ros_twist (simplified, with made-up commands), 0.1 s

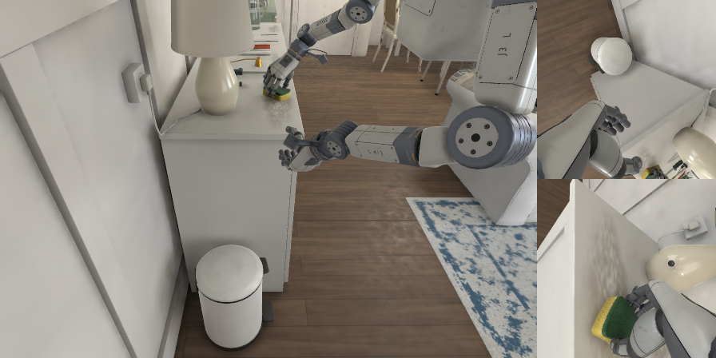R 320 -535 877, 20 -30 -93, 70 71 -8, 47, tips 15 12 124, 21 75 125, 4 74 125, -13 72 122, -27 73 109. L 317 -69 928, 33 -94 -3, -17 -9 98, 50, tips 15 -15 125, 21 -79 125, 4 -79 125, -12 -80 122, -27 -82 109. Camera 384 665 1360, -2 -80 -60, -100 2 2

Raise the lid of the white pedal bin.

right_twist: {linear: {x: -0.004, y: 0.023, z: 0.119}, angular: {x: 0.18, y: 0.11, z: 0.09}}
right_gripper: {position: 0.025}
right_thumb: {thumb_x: 0.001, thumb_y: 0.011, thumb_z: -0.002}
right_index: {index_x: 0.000, index_y: -0.011, index_z: 0.002}
right_middle: {middle_x: 0.000, middle_y: -0.012, middle_z: 0.001}
right_ring: {ring_x: -0.001, ring_y: -0.014, ring_z: -0.003}
right_little: {little_x: 0.000, little_y: -0.019, little_z: 0.000}
left_twist: {linear: {x: -0.002, y: 0.004, z: 0.001}, angular: {x: 0.00, y: 0.00, z: 0.00}}
left_gripper: {position: 0.050}
left_thumb: {thumb_x: 0.000, thumb_y: 0.000, thumb_z: 0.000}
left_index: {index_x: 0.000, index_y: 0.000, index_z: 0.000}
left_middle: {middle_x: 0.000, middle_y: 0.000, middle_z: 0.000}
left_ring: {ring_x: 0.000, ring_y: 0.000, ring_z: 0.000}
left_little: {little_x: 0.000, little_y: 0.000, little_z: 0.000}
